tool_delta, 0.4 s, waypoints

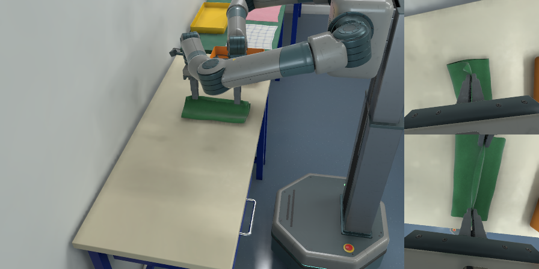R 84 1027 1431, 0 100 0, 26 0 97, 5. L -95 1027 1482, 0 100 0, 26 0 96, 5. Base. Camera 1949, -4 64 76, 100 6 0

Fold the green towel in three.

R501526534499500500495 L501525533499501500495 B500500500
